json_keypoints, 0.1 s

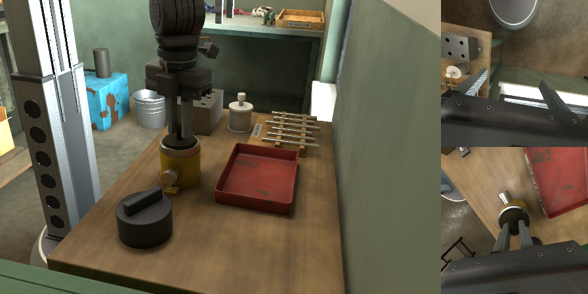R 503 -403 112, 0 0 -100, 98 -19 0, 19. L 442 118 242, 0 0 -100, 0 100 0, 110. Camera 738 -982 403, -23 85 -47, 96 27 4
{"right": {"points": [503.0, -403.9, 231.8, 484.3, -399.7, 111.8, 522.2, -407.1, 111.8]}, "left": {"points": [442.5, 117.8, 361.7, 442.4, 182.9, 241.8, 442.5, 52.9, 241.7]}}

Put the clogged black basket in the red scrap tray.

{"right": {"points": [502.2, -403.9, 261.6, 488.9, -400.8, 141.6, 516.0, -406.1, 141.6]}, "left": {"points": [441.9, 118.2, 362.0, 441.9, 183.3, 242.0, 441.9, 53.3, 242.0]}}
